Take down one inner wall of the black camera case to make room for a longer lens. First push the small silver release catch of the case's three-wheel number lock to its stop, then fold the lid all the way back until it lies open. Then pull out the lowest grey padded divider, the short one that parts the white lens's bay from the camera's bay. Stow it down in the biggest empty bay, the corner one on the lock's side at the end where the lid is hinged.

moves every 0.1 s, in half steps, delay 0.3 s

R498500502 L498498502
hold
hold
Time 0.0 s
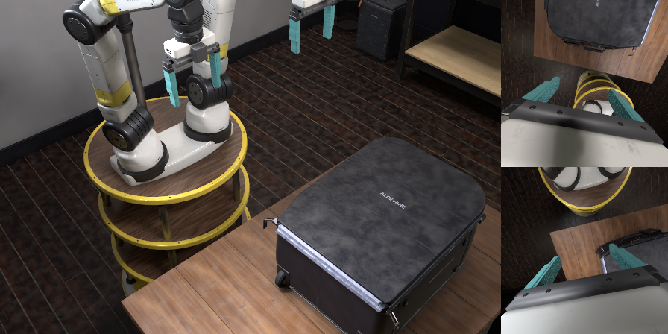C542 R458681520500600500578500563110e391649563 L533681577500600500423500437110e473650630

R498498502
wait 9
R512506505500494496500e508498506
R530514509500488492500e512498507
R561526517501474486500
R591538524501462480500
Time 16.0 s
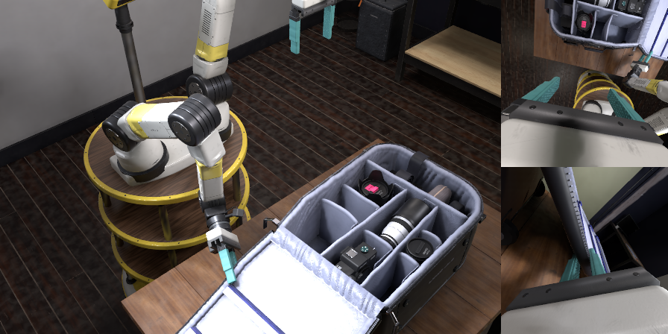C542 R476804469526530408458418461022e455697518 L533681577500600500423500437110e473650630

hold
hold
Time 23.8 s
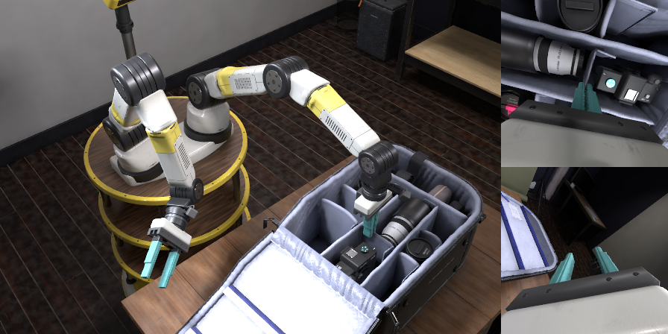C542 R427774450474528408444418491050e423670524 L571784496503600497430500429004e515698566

L498416502
L496414504
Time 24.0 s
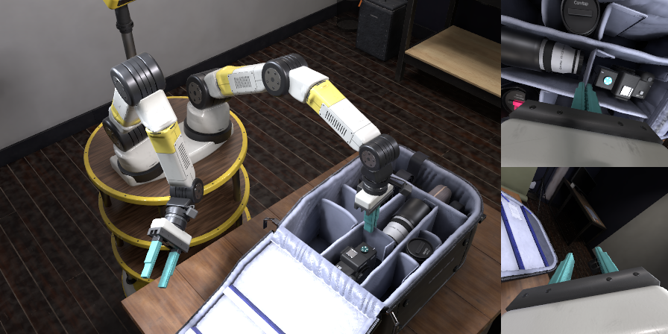C542 R427774450474528408444418491050e424670524 L571776496503600497430500429004e514696567

L492418508
L475434515
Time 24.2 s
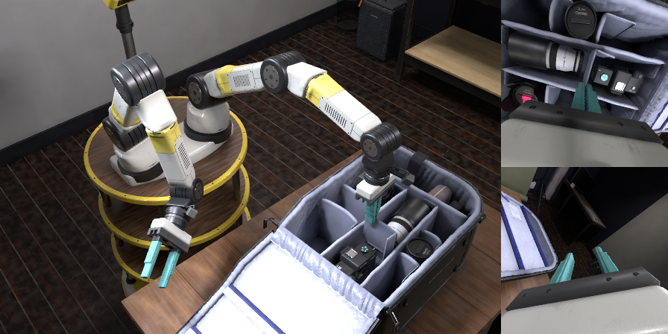C542 R427773450474528408444418491050e424670524 L571770496503600497430500429004e513695567

L453456526
L434474537
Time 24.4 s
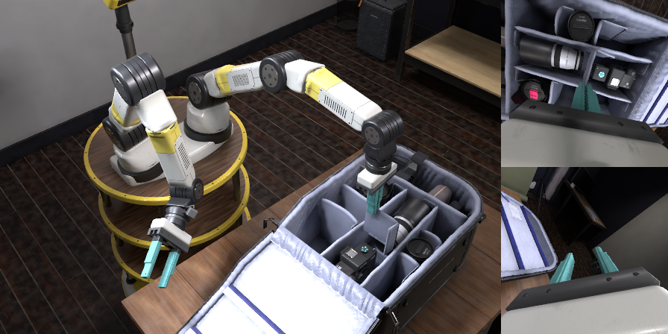C542 R427774450474528408444418491050e424670524 L571760496503600497430500429004e513694567

L420490546
L416498548
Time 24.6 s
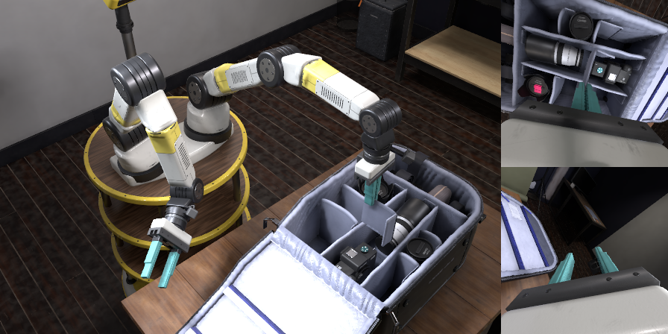C542 R427774450474528408444418491050e424670524 L568754498503600497430500428004e511691568

L416500546
L430508539
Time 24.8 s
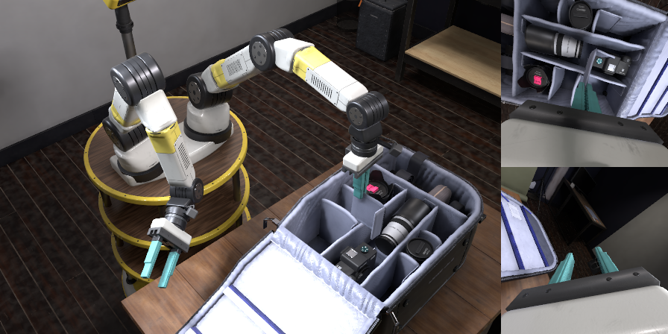C542 R427773450474528408444418491050e424670524 L560752502503600497430500429004e506681574

L449520530
L469526519
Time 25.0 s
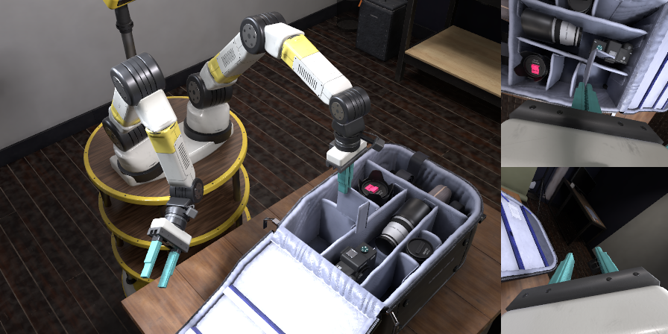C542 R427773450474528408444418491050e424670523 L548752509503600497430500429004e498669584

L488522509
L498514504
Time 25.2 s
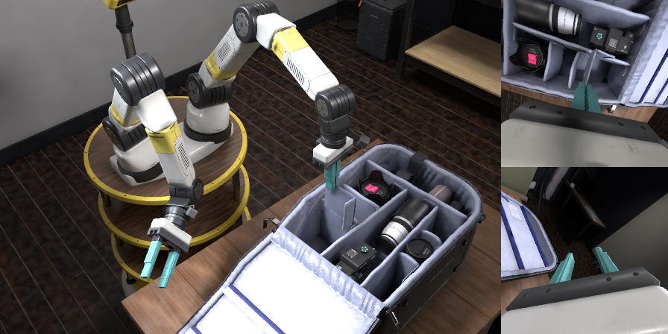C542 R427773450474528408444418491050e424670523 L543754511503600497430500429004e496667586

hold
hold
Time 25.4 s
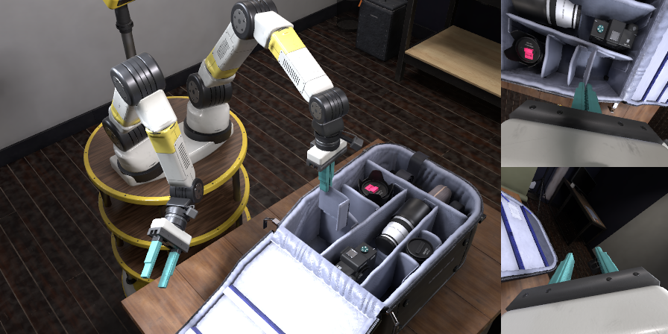C542 R427774450474528408444418491050e424670523 L541757513503600497430500429004e494665588

hold
hold
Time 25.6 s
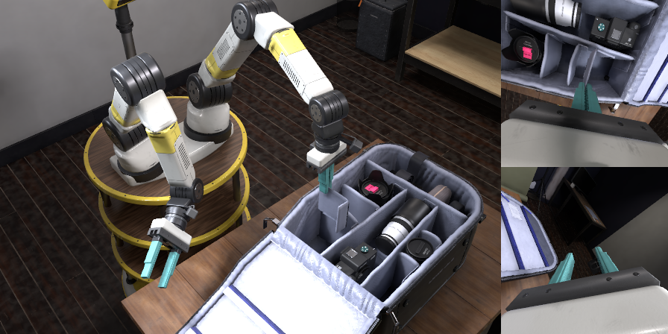C542 R427774450474528408444418491050e424670523 L541758513503600497430500429004e494665587

hold
L498498500
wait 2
